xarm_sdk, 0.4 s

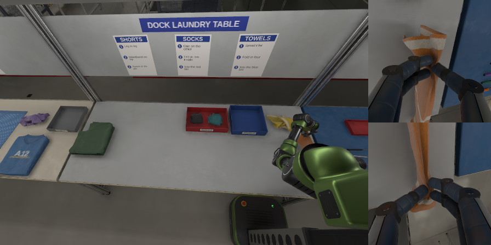R 243 -205 143, 1 -31 -95, 1 -95 31, 0, tips 0 -10 145, 12 7 146, -12 7 147. L 554 -199 143, 0 -31 -95, 1 -95 31, 0, tips 0 11 145, 12 -4 146, -12 -5 145. Base. Camera -117 603 1248, 55 9 -83, 8 -100 -5
right.set_servo_cartesian([243.2, -205.3, 142.8, 161.9, -0.3, 0.6])
right.set_gripper_position(1)
right.move_thumb(0.0, -10.4, 144.8)
right.move_index(11.5, 6.5, 145.8)
right.move_middle(-11.5, 7.1, 146.8)
left.set_servo_cartesian([554.4, -199.3, 143.3, 161.8, -0.1, 0.4])
left.set_gripper_position(0)
left.move_thumb(0.0, 10.7, 145.1)
left.move_index(11.5, -4.1, 146.3)
left.move_middle(-11.5, -5.3, 145.1)
base.move(0.0, 0.0, 0.0)

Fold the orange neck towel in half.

right.set_servo_cartesian([243.3, -235.6, 154.1, 155.2, -0.1, 0.6])
right.set_gripper_position(0)
right.move_thumb(0.0, 14.6, 131.1)
right.move_index(11.5, -11.5, 136.6)
right.move_middle(-11.5, -13.3, 136.4)
left.set_servo_cartesian([555.5, -229.6, 154.3, 155.1, 0.0, 0.5])
left.move_thumb(0.0, -14.0, 131.0)
left.move_index(11.5, 15.3, 136.3)
left.move_middle(-11.5, 11.4, 136.4)
base.move(0.0, -0.1, 0.0)
